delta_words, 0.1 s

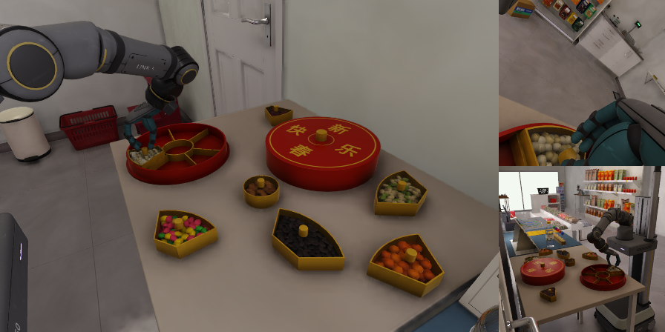R -276 346 648, -7 100 0, -100 -7 2, 19, tips 12 24 104, 18 55 105, 3 55 105. Base. Camera 1254, -3 54 84, 100 5 0

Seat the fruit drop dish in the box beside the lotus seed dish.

R right 10 up 21 near 21 cw 4 open 1t500500500i500500500m500500500
